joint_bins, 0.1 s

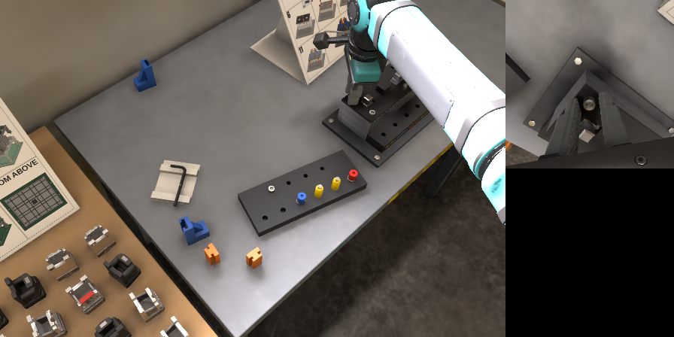R joints 38 14 85 0 81 103, 641 -461 94, 1 -1 -100, 62 -78 1, 22. Camera 428 200 823, 32 -44 -84, -81 -59 0

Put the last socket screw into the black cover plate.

128 128 127 128 129 128 50
